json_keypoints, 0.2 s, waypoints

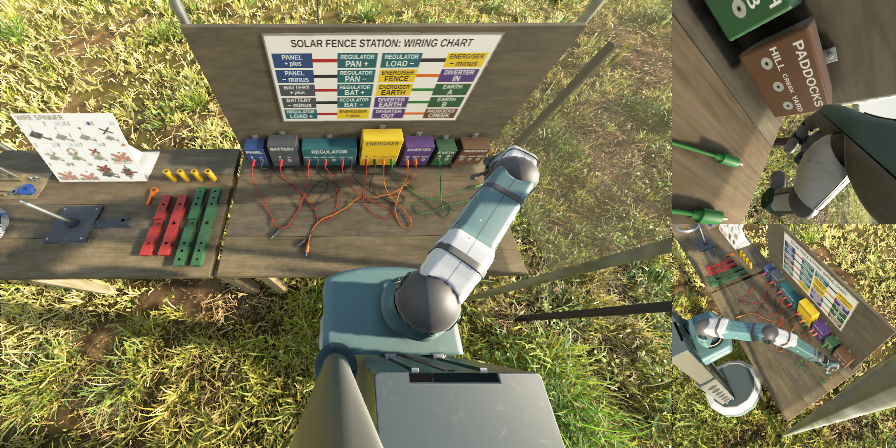R 639 -509 90, -7 -46 -89, 99 -16 0, 16, tips 17 25 106, 17 69 108, 6 44 74. Base. Head 0 64. Camera 2 173 896, 44 0 -90, 0 -100 0
{"arm": {"points": [647.7, -454.3, 196.7, 621.2, -506.5, 90.4, 657.3, -512.2, 90.5], "thumb": [16.7, 25.0, 106.0], "index": [17.0, 69.0, 107.9], "middle": [6.4, 43.8, 74.2]}, "base": [0.0, 0.0, 0.000], "head": [0.001, 1.116]}

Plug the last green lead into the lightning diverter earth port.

{"arm": {"points": [647.9, -454.8, 191.1, 621.0, -507.0, 84.9, 657.5, -512.8, 84.9], "thumb": [16.7, 24.9, 106.0], "index": [16.8, 68.8, 107.8], "middle": [6.4, 43.9, 74.3]}, "base": [0.1, 0.0, 0.000]}
